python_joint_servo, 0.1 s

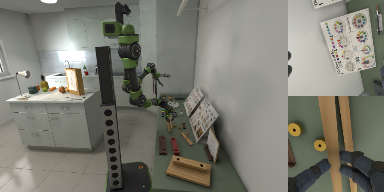R joints -44 3 74 -48 -53 -99, 465 42 875, 17 6 -98, -96 24 -15, 11, tips 0 -16 145, 12 12 146, -12 12 146. L joints 25 -8 137 0 -103 -51, 493 335 1213, 85 -16 -50, -38 48 -79, 126, tips 0 75 145, 12 -74 147, -12 -74 147. Torso joints 829. Base. Camera 21 -1346 1618, 13 94 -32, 99 -14 -3
right.servo_j([-0.761, 0.058, 1.286, -0.832, -0.920, -1.730])
right.gripper.move(0.011)
right.move_thumb(0.000, -0.016, 0.145)
right.move_index(0.012, 0.012, 0.146)
right.move_middle(-0.012, 0.012, 0.146)
left.servo_j([0.431, -0.140, 2.398, -0.002, -1.793, -0.888])
left.gripper.move(0.126)
left.move_thumb(0.000, 0.075, 0.145)
left.move_index(0.012, -0.074, 0.147)
left.move_middle(-0.012, -0.074, 0.147)
torso.move(0.829)
base.move(0.000, 0.000, 0.000)

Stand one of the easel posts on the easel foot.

right.servo_j([-0.648, 0.026, 1.336, -0.903, -0.967, -1.856])
right.gripper.move(0.000)
right.move_thumb(0.000, -0.002, 0.139)
right.move_index(0.012, -0.001, 0.141)
right.move_middle(-0.012, -0.002, 0.139)
